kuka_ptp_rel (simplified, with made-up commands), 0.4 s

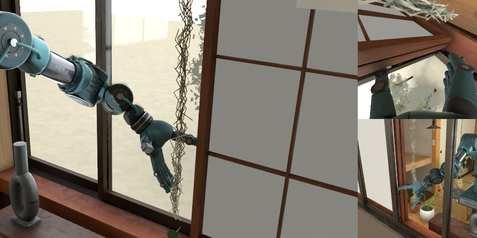R joints -88 43 85 45 18 -146, 275 700 958, 69 31 -65, -59 -29 -76, 126, tips 0 -77 144, 35 74 147, 12 74 147, -12 74 147, -35 74 147. Camera 745 -156 1416, -48 82 -32, 85 52 5

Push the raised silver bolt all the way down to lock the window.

PTP_REL {A1 -0.91, A2 -8.25, A3 6.38, A4 -4.24, A5 4.71, A6 -1.13}
GRIP(117.0)
SET_thumb({thumb_x 0.0, thumb_y -24.4, thumb_z -4.4})
